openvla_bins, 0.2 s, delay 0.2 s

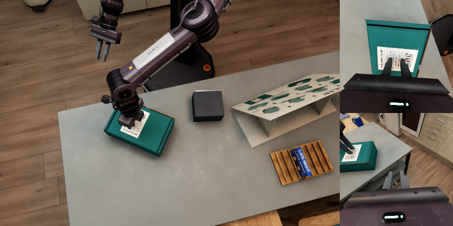R -280 -226 1061, -31 89 35, -92 -37 12, 18. L -140 29 1023, -1 35 94, 40 -85 32, 22. Base. Camera 1075, 0 -32 -95

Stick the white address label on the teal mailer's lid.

128 128 128 128 128 128 42 128 127 124 128 128 128 51 128 128 128
